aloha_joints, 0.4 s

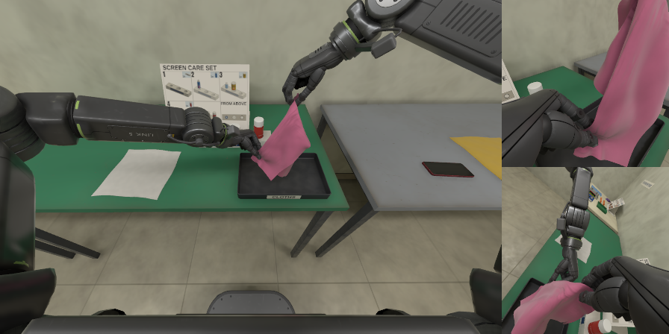R joints 118 45 -95 91 129 -71 -30, 502 -117 339, 0 1 -100, 22 98 1, 0, tips 13 49 101, 20 58 105, 6 58 104, -8 36 47, -18 35 43. L joints 109 36 -117 111 -98 20 -106, 496 -25 177, -23 -57 -79, -92 38 -1, 0, tips 13 -34 106, 23 -42 105, 2 -41 106, -8 -36 47, -18 -35 43. Torso joints 667. Base. Head 0 49. Camera 132 0 535, 66 0 -75, 0 -100 0
[1.906, 0.629, -2.042, 1.932, -1.716, 0.355, -1.854, 0.00, 0.013, -0.034, 0.106, 0.023, -0.042, 0.105, 0.002, -0.041, 0.106, -0.008, -0.036, 0.047, -0.018, -0.035, 0.043, 2.057, 0.780, -1.659, 1.592, 2.244, -1.242, -0.522, 0.00, 0.013, 0.049, 0.101, 0.020, 0.058, 0.105, 0.006, 0.058, 0.104, -0.008, 0.036, 0.047, -0.018, 0.035, 0.043, 0.667, 0.000, 0.000, 0.000, 0.000, 0.849]

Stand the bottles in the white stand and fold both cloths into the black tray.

[1.962, 0.583, -2.042, 1.971, -1.913, 0.500, -1.608, 0.00, 0.015, -0.058, 0.096, 0.017, -0.031, 0.101, 0.005, -0.031, 0.100, -0.009, -0.035, 0.047, -0.018, -0.035, 0.043, 2.099, 0.907, -1.735, 1.752, 2.086, -1.122, -0.255, 0.00, 0.014, 0.056, 0.097, 0.019, 0.050, 0.103, 0.005, 0.053, 0.103, -0.009, 0.037, 0.047, -0.018, 0.035, 0.043, 0.667, 0.000, 0.000, 0.000, -0.001, 0.849]
